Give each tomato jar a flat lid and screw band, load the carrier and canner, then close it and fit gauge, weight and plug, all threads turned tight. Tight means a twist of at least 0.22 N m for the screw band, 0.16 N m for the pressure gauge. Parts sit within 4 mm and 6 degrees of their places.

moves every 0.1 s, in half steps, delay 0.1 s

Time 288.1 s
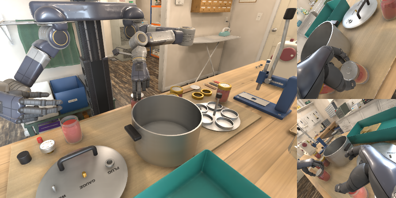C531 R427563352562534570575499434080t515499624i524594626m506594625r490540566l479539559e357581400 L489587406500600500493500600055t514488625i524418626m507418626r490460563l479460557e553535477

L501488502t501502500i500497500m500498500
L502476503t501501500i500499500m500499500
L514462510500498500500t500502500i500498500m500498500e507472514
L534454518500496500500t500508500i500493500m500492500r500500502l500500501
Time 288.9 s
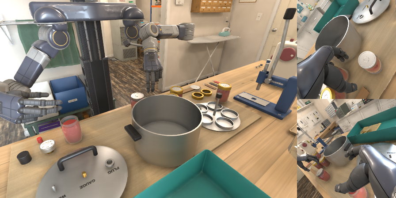C531 R427563352562534570575499434080t515499624i524594626m506594625r490540566l479539559e357581400 L509577414501600500486500599073t515497625i524409626m507409626r490460565l478461559e557532500

L603500549500492500500l500500501
L602500548501490502500
L603498547500490500500e476514593
L604500548500492500500e472508584
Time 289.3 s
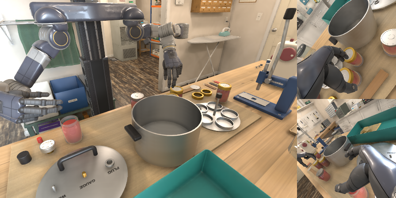C531 R427563352562534570575499434080t515499624i524594626m506594625r490540566l479539559e357582400 L531577424500600500479500598073t515497625i524409626m507408626r490460566l478461560e553535524

L603508549500492500500l501500500e471514568
L599520547502490499500e474522551
L591542543502492499500e476530540
L583560538500494500500e476540533
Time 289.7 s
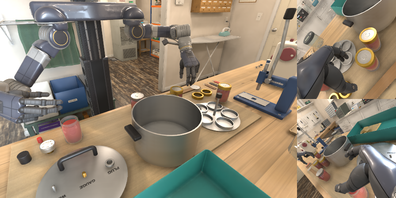C531 R427563352562534570575499434080t515499624i524594626m506594625r490540566l479539559e357581400 L554582434500600500473500596073t515497625i524409626m507408626r490460566l479461560e547539537

L578566537500494500500e479538523
L571564534499494498500
L557550527499494498500
L538534518
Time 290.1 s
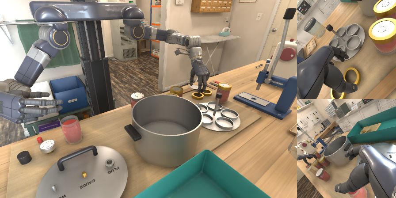C531 R428563352562534570575499434080t515499624i524594626m506594625r490540566l479539559e357581400 L569596441500600500469500595073t515497625i524409626m507408626r490460566l479461560e542548542

L518516509502498499500
L503504505
hold
hold
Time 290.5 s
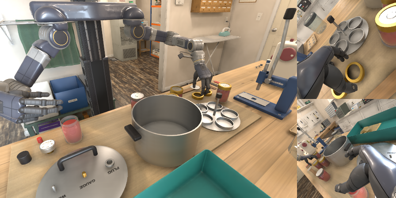C531 R427563352562534570575499434080t515499624i524594626m506594625r490540566l479539559e357581400 L572598442500600500468500595073t515497625i524409626m507408626r490460566l479461560e542549542

L499512498
L501528497497500499500
L499532498
L499528503t500498500i500503500m500504500e497510499
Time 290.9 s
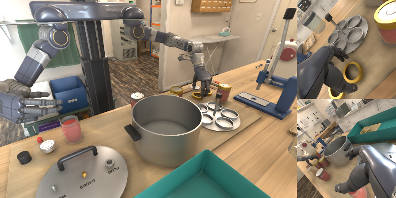C531 R427563352562534570575499434080t515499624i524594626m506594625r490540566l479539559e357581400 L572603441500600499468501595073t515497625i524409626m507408626r490460566l479461560e541552541

L499520503t500490500i500511500m500512500
L498514501i500511500
L498506501t500491500i500510500m500507500
Lt500498500i499500500m500501499
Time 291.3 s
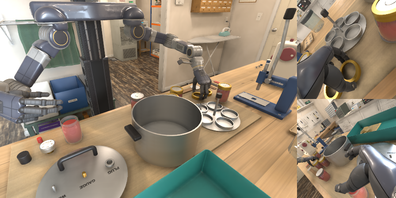C531 R427563353562534570575499434080t515499624i524594626m506594625r490540566l479539559e357581400 L572606441500600499468501595060t515492625i524418626m507417626r490460566l479461560e541553541

Lt501489500i499503500m500505499r500500498l500500498
Lt502480498i499507499m499509498r500500497
Lt501478498i499509499m499510498l501500497
L498496501t501478497i499511499m500512498r500500497
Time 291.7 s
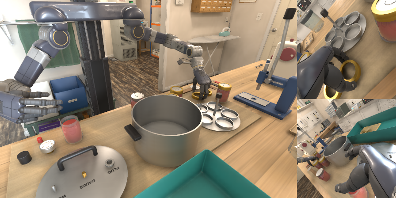C531 R427563352562534570575499434080t515499624i524594626m506594625r490540566l479539559e357581400 L572606441500600499468501595058t515490625i524417625m506417625r490460564l479461557e541553541

L498468501i499512499m500513498r500500497l501500498
L493434497500498500500r500500497l500500498
L468414488500496500500r500500497l500500498e517450496
L440408475500494500500
